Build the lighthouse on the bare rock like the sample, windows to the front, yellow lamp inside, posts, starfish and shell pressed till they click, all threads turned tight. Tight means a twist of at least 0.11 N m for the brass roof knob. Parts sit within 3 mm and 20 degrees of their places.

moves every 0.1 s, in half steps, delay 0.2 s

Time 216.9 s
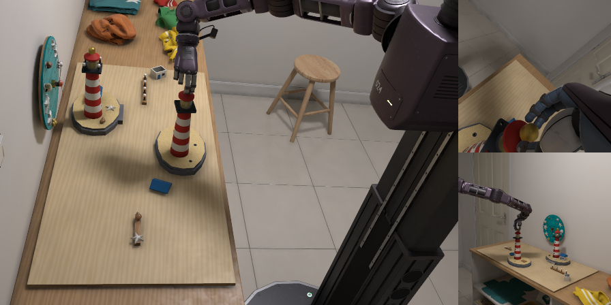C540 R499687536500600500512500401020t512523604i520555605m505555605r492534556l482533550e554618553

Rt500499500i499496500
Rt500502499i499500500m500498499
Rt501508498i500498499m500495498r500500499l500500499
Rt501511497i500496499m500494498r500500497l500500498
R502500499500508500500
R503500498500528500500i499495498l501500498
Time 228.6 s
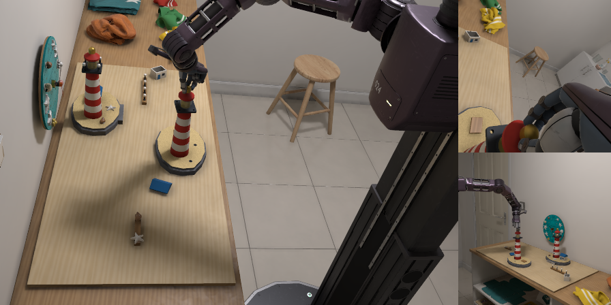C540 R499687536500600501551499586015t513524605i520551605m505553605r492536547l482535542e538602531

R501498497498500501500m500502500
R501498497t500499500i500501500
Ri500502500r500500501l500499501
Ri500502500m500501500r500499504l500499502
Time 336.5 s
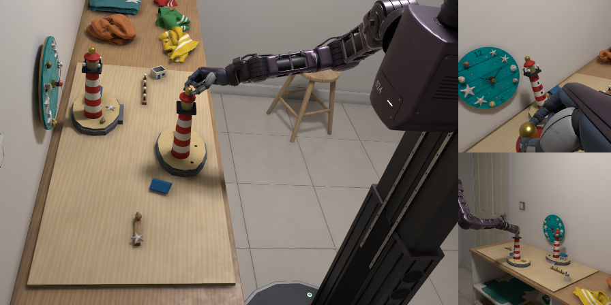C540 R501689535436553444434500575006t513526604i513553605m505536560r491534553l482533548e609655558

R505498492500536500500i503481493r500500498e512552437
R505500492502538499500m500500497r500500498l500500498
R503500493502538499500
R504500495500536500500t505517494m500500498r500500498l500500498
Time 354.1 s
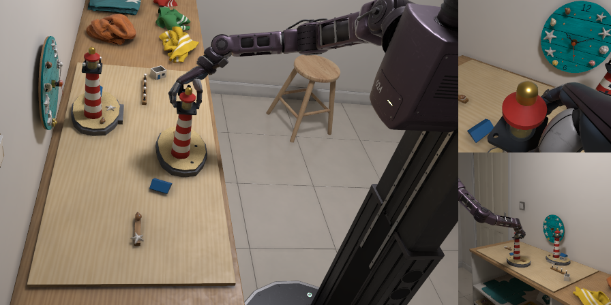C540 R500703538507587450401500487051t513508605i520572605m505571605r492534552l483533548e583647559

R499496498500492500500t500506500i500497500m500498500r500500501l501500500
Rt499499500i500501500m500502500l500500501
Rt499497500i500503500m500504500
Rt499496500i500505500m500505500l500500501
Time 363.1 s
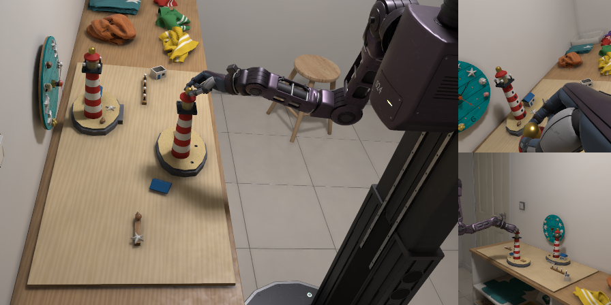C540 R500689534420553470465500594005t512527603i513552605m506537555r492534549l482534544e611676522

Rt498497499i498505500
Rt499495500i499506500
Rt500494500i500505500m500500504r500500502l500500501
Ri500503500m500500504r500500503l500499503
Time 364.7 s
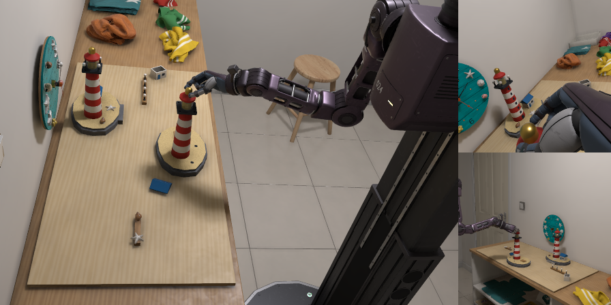C540 R501689535420552471466500594014t513520604i513558606m506536563r491534556l482533550e611676521

Rt500504500i500497499
Rt500502499i501494498
Rt501508497i502488496m500500498r500500498l501500499
Rt501514495i503482494m500500497l501500498
Rt501517494i503480492r500500497
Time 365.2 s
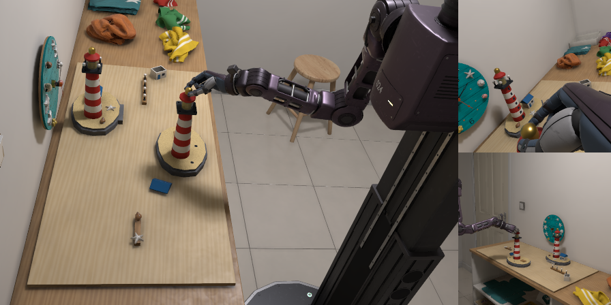C540 R501689535420552471466500594009t513524605i513554606m506537563r491534556l482533550e611676521

R502500496500508500500t502518494i504480492m500500497l501500498e498502489
R504500495500522500500r500500498l501500498e491508468
R506498494500532500500m500500497r500500498l500500498e484510449
R503494493500538500500i496481492r500500498l500500498e477508443
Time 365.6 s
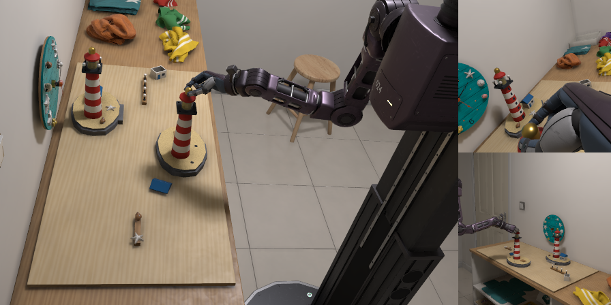C540 R500689535419553474469500595005t513526604i518551605m506537559r491533553l483533547e610677518

R504498495502538499500e476504449
R504498495502538499500t504516494i493482491m500500497r500500498l500501498e475502457
R505498497500530500500t506516494i494482491r500501498
hold
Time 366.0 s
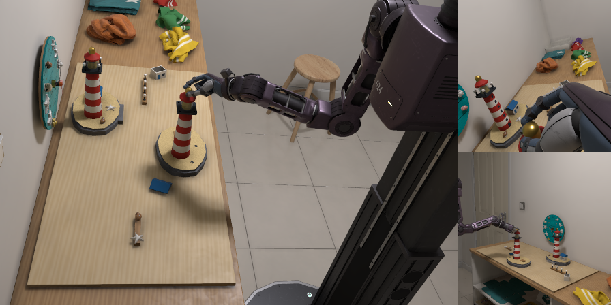C540 R500689534415553494493500600003t512527603i523548605m506537557r492533550l482533545e605678508

R504500500500506500500t503508498i498491497
R506502498t496495501i507507503m500500502r500499501l500499501e502500503
Rt495493501i508510503
Rt496494500i506511502
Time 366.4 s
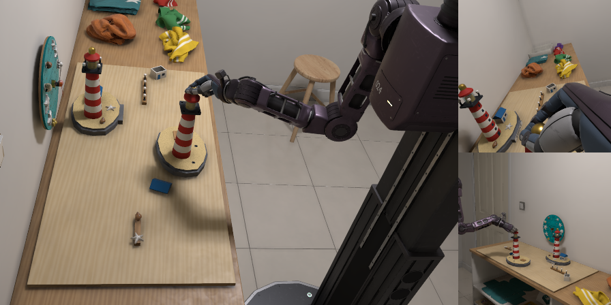C540 R500689534415553503504500600000t517532602i515541602m506537554r492534549l482534544e603678505

Rt497495500i502511501m500500502r500500502l500500501
Rt498495500i496509501m500500504r500500503
Rt498495501i494506501m500500505l500500501
Rt499497501i494503500l500500501
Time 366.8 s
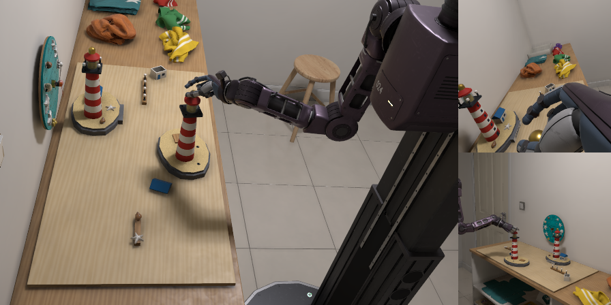C540 R501689535415553503504500600013t513520604i522555605m506537557r492533551l482533545e604678506

R501498497501492502500i495501500m499500502r500500502e508500523
R500498500501478502500t500502500i496500500m499500501l501500501e519496562
R499500503500468500500t501503500m500500501l501500501e526490588
R500500504499462498500t501503500r500501501l500500501
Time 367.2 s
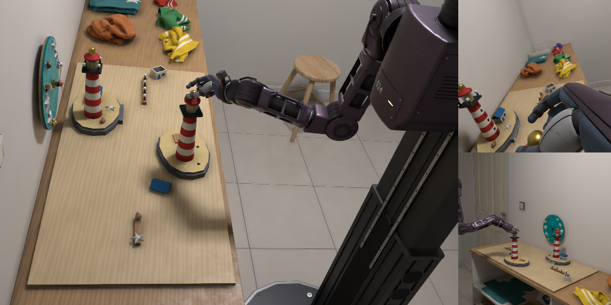C540 R501689534415553502503500600019t512516605i516559605m505537561r492533553l481533546e604678507

R502500503500462500500l500500501e525484572
R501498502500462500500t500504500r500501501l500500501
R502498503500462500500l500500501
R503498505500462500500t498505499l500500501
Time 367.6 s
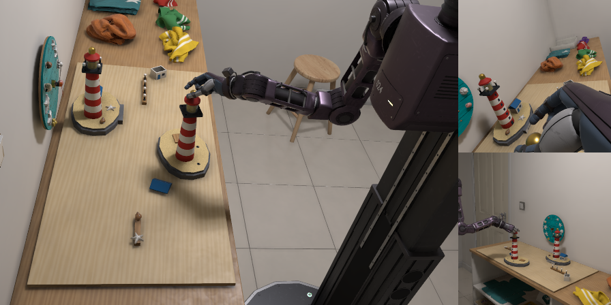C540 R500689534417553480476500597019t514516605i513559606m505537562r492534555l482533548e610675526

R502500506500462500500t498505499l500500501
R500500507500462500500t497506499l500500501
R500500507500460500500
R500500507500460500500t496507499l501500501
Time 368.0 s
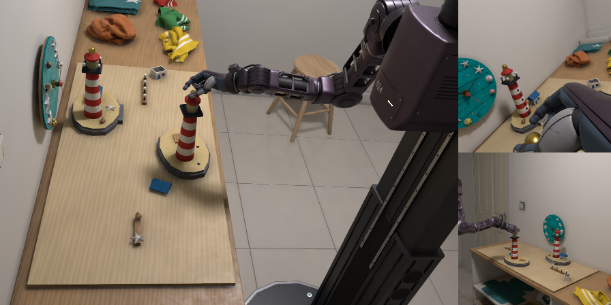C540 R500689534425553460453500588018t515517605i513559606m506537562r492534555l482533549e611668542

R500500507500470500500t496508498
R500500507502484499500t495508498
R500500504t495509498
hold
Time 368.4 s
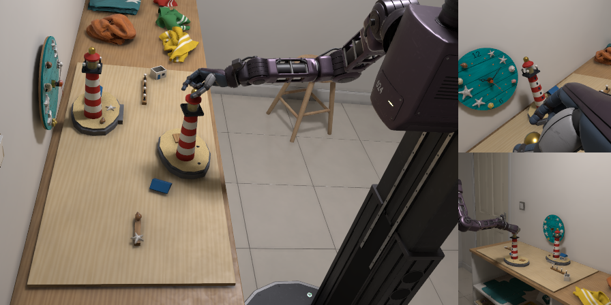C540 R500689534435552445435500576018t515517605i513559606m506537562r492534555l482533550e610660553

R500502504500500500500
Rt495509498
R503502505
R505502504t494509498
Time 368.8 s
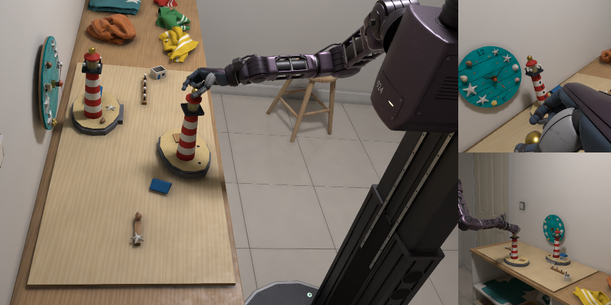C540 R501688534437553443433500574017t514518605i513559606m506537562r492534555l482533550e609658555

R508502502t494509498
R509500499
R511500498
R511500498
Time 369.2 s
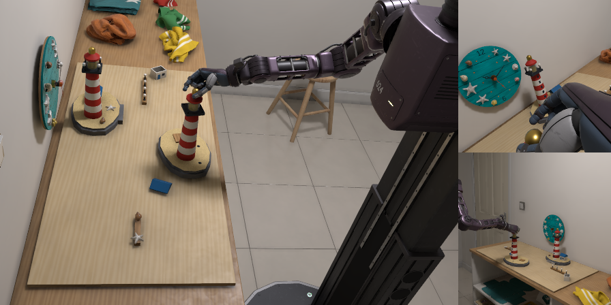C540 R502689534437553443433500575016t512519604i513559606m506537562r492534555l482533550e610659555

R511500498t498507499
R512498497
R509498496
R508498497t499506499
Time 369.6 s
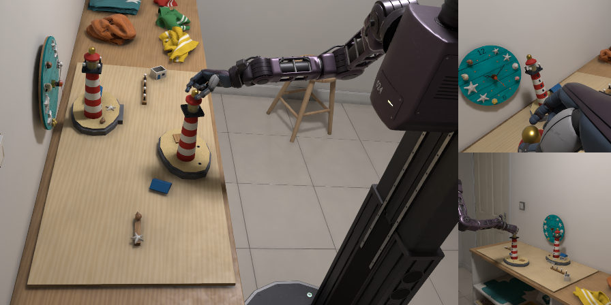C540 R503689533437553443433500575014t510521604i513559606m506537562r492534555l482533550e612659554

Rt500504499
Rt501503499
Rt502501499
Rt502500500
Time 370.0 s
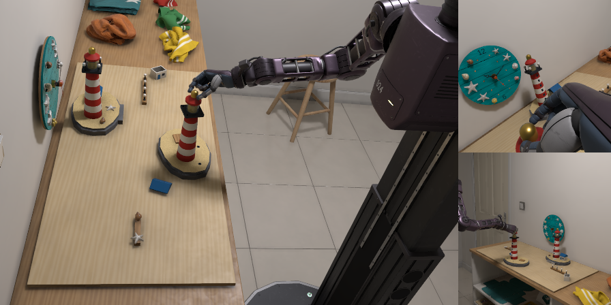C540 R505689532437553443433500575011t510524604i513559606m506537562r492534555l482533550e614659554

Rt503500500
Rt503499500
hold
R501500497t502499500
Rt501504501i500494500
Rt500503501
R501500497t499504501i500494500
Rt500503499i500496499
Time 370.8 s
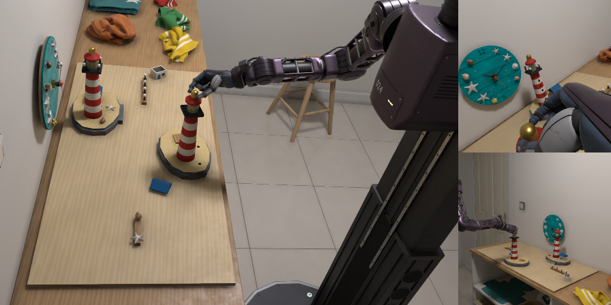C540 R505689532437553443433500575011t513523604i513556606m506537562r492534555l482533550e614659554

Rt501510496i502489496m500500498r500500498l500500498
Rt502517494i503483493m500500497
R500500496500502500500t502518494i503483493r500500497
R502498496500516500500t501519494i502482493m500500497l500500498
R504498495500532500500r500500498e514548436
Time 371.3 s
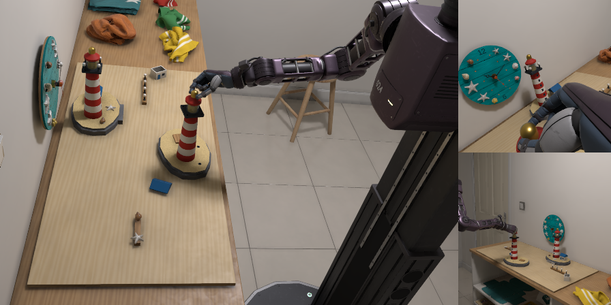C540 R505689532437553443433500575007t513525604i514552605m506537560r492534554l482533548e614660553

R506498494500540500500i502483494m500500497r500500498l501500498
R506500494500542500500t502518494r500500498l501501498
R506500494500544500500
R507500496500544500500i503482493m500500498r500500498l500500498
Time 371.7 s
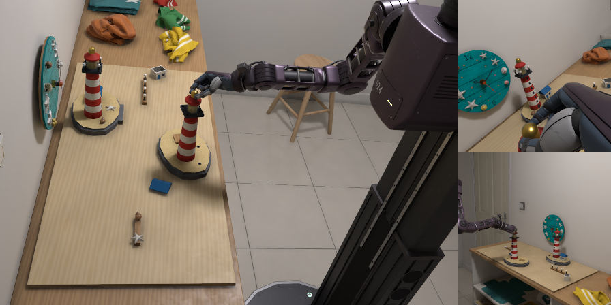C540 R505689532428553454447500585006t512526604i513552605m506537557r492534551l482533546e615667543

R506500494502544499500e486532404
R506500494502540499500e482520431
R505500497500528500500t503516494m500501498r500501499l500501499e487510461
Rt503512496i503486495
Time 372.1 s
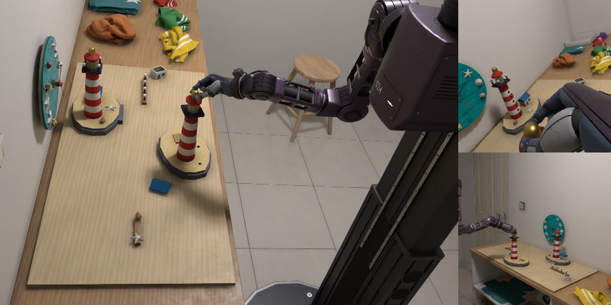C540 R505689532418553477473500596006t512527604i513553605m506537555r492534549l482534544e614676523

Rt501504499i501495499m500499500r499500500l500500501
Rt500499500i500501500m500499501r500499501l500499501
Rt500497500i499504500
Rt500496500i499505500m500500501
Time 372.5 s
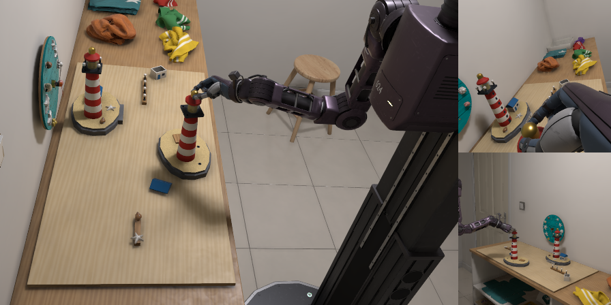C540 R505689532416553487484501599007t512525604i514553606m506537554r492534548l482534544e612677518

Rt500495500i499505500m500500504r500500503l500500501
Rt501497500i500503500m500500505
Rm500500505r500499503l500499504
Rm500500502r500500502
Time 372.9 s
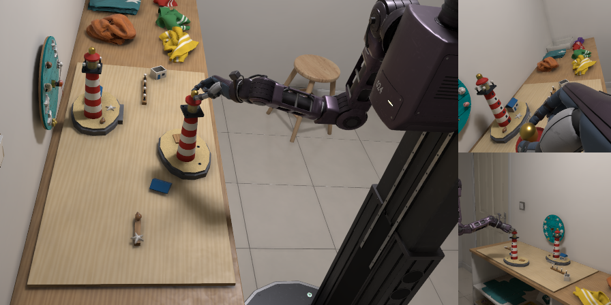C540 R505689532416553487485501599014t512520604i512559606m506536556r492533551l482533545e613677518

Rm499500503r500500502
hold
Rr500500502l501500501
hold
Rl500500501
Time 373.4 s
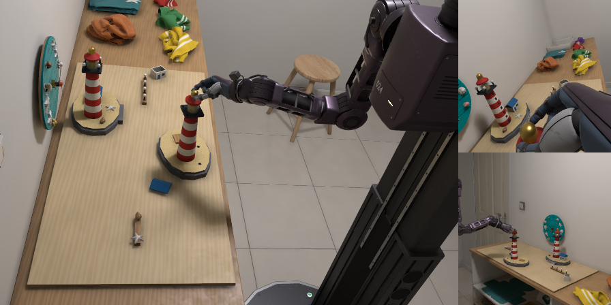C540 R505689532416553487485501599016t513520604i513560606m505536562r492533555l482532549e613677518

R501500497502492499500r500501501
R500500500502476499500
R499500503500464500500
R499498506498458501500
R500498504500458500500e510456603
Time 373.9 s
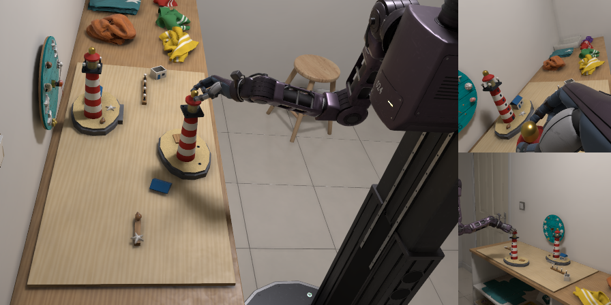C540 R505689532419553476472500596016t513520604i513560606m505536562r492534556l482532550e614675526

R499498503500458500500
R497500502500458500500
R497500502500458500500
R497498502500466500500
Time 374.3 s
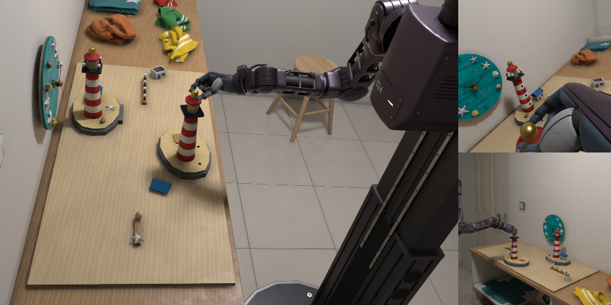C540 R505689532427553456449500586016t513520604i513560606m505536562r492534556l482532550e616668541

hold
R501500497500494500500
hold
R501498497t500504501i500494500
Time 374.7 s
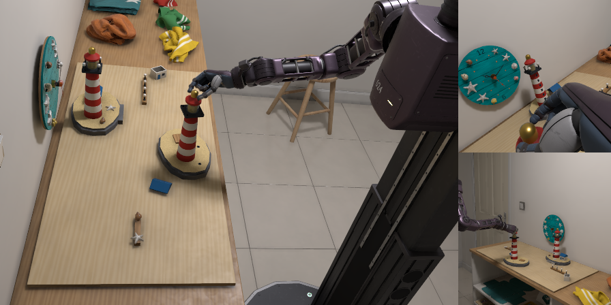C540 R505689532437553443434500575016t513520604i513560606m505536562r492534556l482532550e614659555

hold
Rt500504500i500494500
Rt500505500
Rt500506498i501492498r500500499
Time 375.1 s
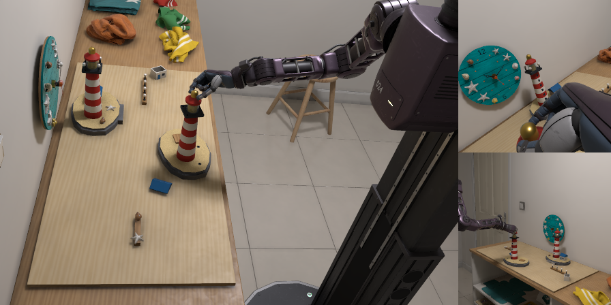C540 R505689532437553443433500575010t513523605i513555606m505536562r492534556l482532550e614658555

Rt501515495i502484494m500500498r500500497l501501499
Rt502522491i504477490m500500497l501500498
R501500497t502522491i504477490l501500498
R502500496500508500500t502523491i504477490m500500497r499500498l500500498
R505498497500524500500r499500498l500500498
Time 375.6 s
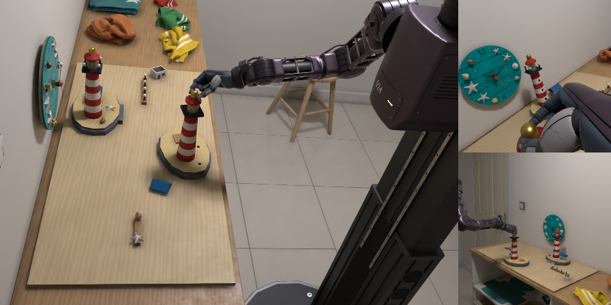C540 R505689532437553443433500575006t513526604i513552605m505536560r492534553l483533548e613659555

R507498496500538500500t502518493i503481492m500500497r500500498e515554424
R506498494500542500500t501516495i501483493r500500498l501501498
R504498495501542502500t501508498i499489497m501500497r500500498
R504496495501544502500t501510497i499487495r500500498l500500498
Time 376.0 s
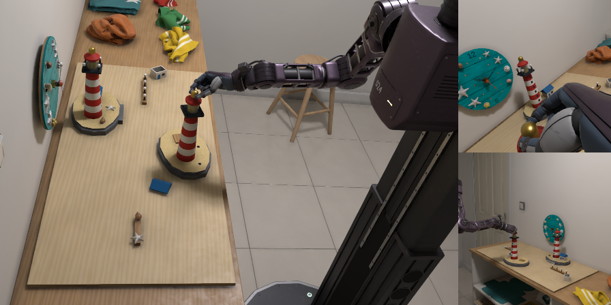C540 R505689532428553455447501585005t513527604i516552605m505536556r492534551l482533546e616667542

R506498494502536499500t503513496i501484494r500501498l500500498
Rt503516495i502482493m500501499
R503500498500506500500t502508498i501491497l500501500
Rt500499500i500499500m500500501r500499501l500500501
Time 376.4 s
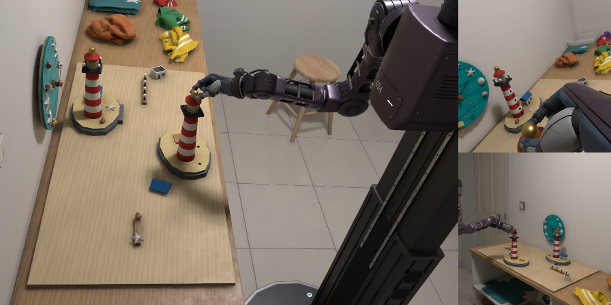C540 R505689532419553475470500596006t512526604i514553605m506536554r492534548l482533544e615675526

Rt500498500i500502500m500499501r500499501
Rt500496500i500504500
Rt500495500i500506500m500500502r500500502l500500501
Rt500496500m500500505r500500503l500500503
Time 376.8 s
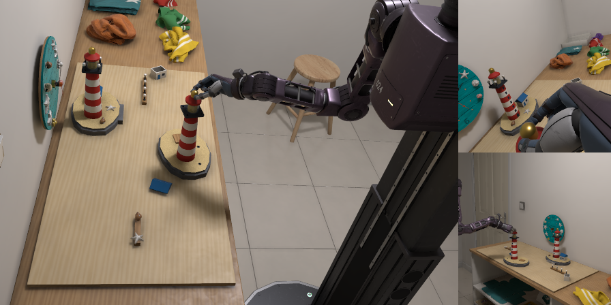C540 R505689532419553476471500596009t512524604i514555606m506536554r492534549l482533544e615675526

Ri499502500m500500505r500499503
Rm499500505r500500502
Rr500500502l500500501
Rr500500502l500500501
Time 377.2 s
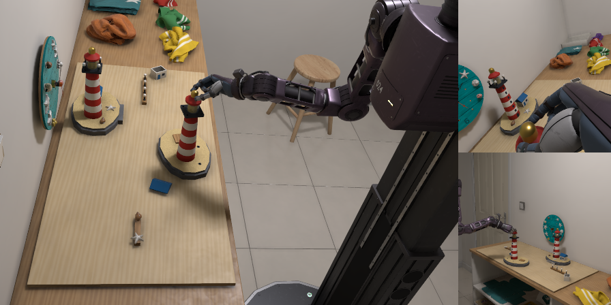C540 R505689532419553475471500596015t512520604i513559606m506536559r492533552l482533547e615675526

Rm500500501l500500501
Rr500500502l500500501
Rl500500501
R499498498l501499502
hold
Rt501504501i500494500
hold
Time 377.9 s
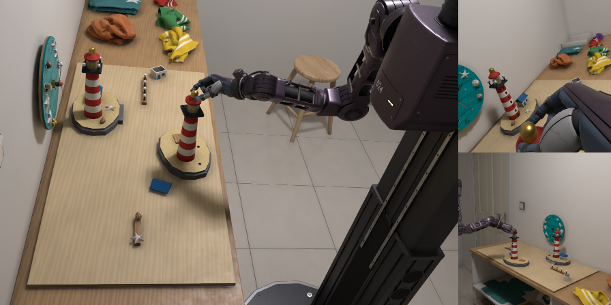C540 R505689532419553475471500596016t512520604i513559606m505536562r492533555l482532550e615675526

R499500498t500504500i500493499
Rt500505500
Rt500506498i501493498
Rt501514495i502485495m500501498r500500498l500500498
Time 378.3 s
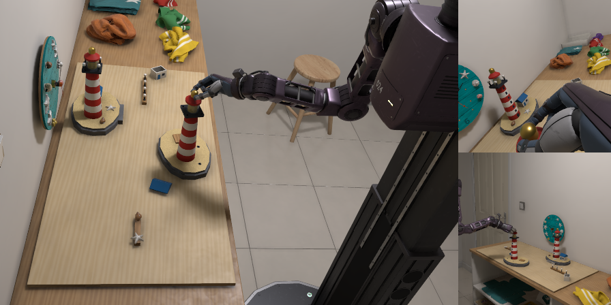C540 R505689532419553475471500596009t513523605i513554606m505536562r492533556l482532550e615675526

Rt502522492i504478491m500500497
R501498497t502522491i504477490r500500497l501500498
R501498497500502500500m500500497l501500498
R501498494500514500500r500500497e492510472
R501498494501530502500m500500497l500500498e483514452
R500498493503538501500r500500498l500500498e475514447
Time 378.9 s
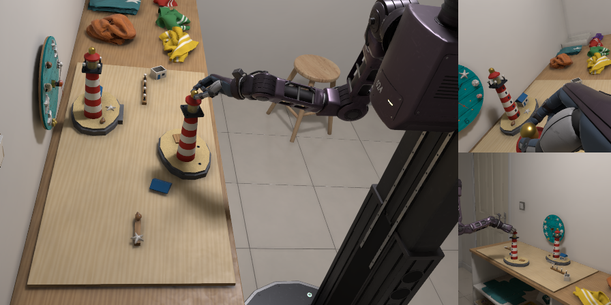C540 R505689532419553476472501596006t513526604i514552605m505536558r492533553l483532548e614675526

R500498493502542499500t503521492m500500498r500500498l500500498e468510454
R500498493500542500500i502477490m500500498r500500498e463506457
R501498494500540500500
R500498496501526502500
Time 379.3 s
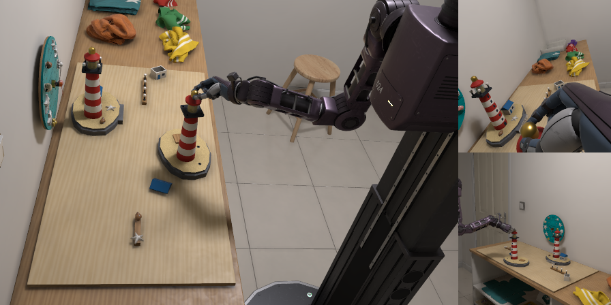C540 R505689532415553495494500600005t511527603i515552605m505536555r492533550l483533545e610677516

Rt505515495i502482493m500501499l500501499
R502500499t502505499i501494498m500501500l500501500
Rt500499500i500501500m500500501l500500501
Rt500497500i500503500l500499501
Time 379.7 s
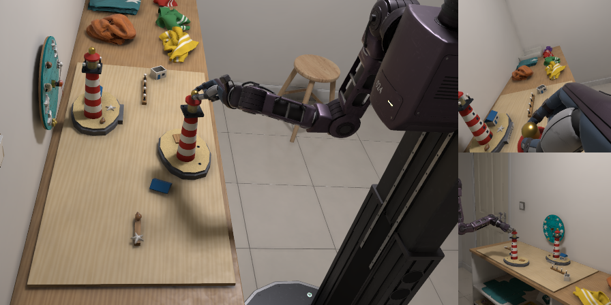C540 R505689531416553510512500599005t510527603i514553606m505537554r492533549l483533544e605678510

Rt500496500i500505500
Rt502494500i500506499m500499503r500500503l500500501
Rt502495501i499503500m500500505l500500503
Rt502498501i499501500m500500505r499501504
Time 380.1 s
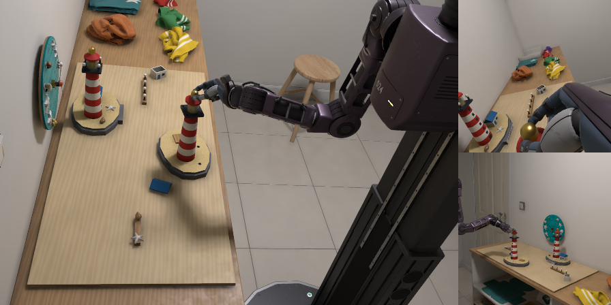C540 R505689532416552511513500599012t510523603i514557606m505537555r492533549l482532545e606678510

Rm500500504r499501503
Rm500500503r500501503l500500501
Rr500500502l500500501
Rl500500501
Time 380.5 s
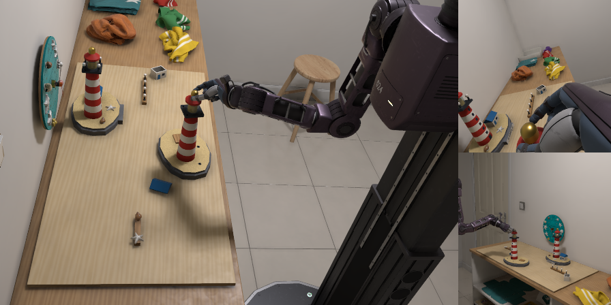C540 R505689532416552511513500599016t512519604i513560606m505536560r492534553l482532548e606678509

Rr500500501l501500501
Rl501500501
R500498500500492500500
R501498502500476500500e520494556
R502500503500464500500
R503500505500458500500
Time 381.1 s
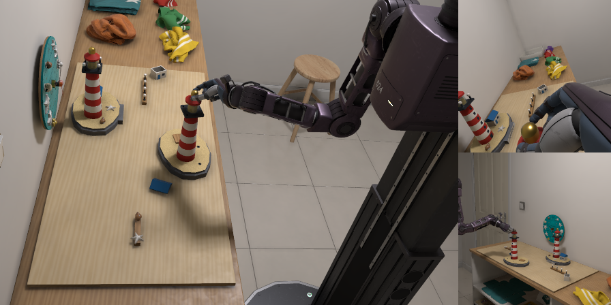C540 R505688531415552505506500600016t512520604i513560606m505536562r492534556l483532550e607678513

R502500503500458500500e529478586
R501498502500458500500
R498500501500458500500
R498500504500458500500
